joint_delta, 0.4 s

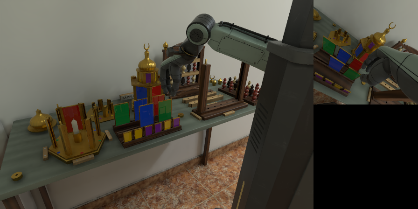R joints -73 -18 126 -22 -78 37, 239 322 150, 0 1 -100, 81 58 1, 17, tips 19 38 149, 30 75 150, 8 74 150, -13 48 80. Torso joints 753. Base. Camera -457 284 423, 89 12 -43, 13 -99 -1

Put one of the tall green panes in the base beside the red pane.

R488505493493497511501t500500500i500500500m500500500r500500499 B500500500
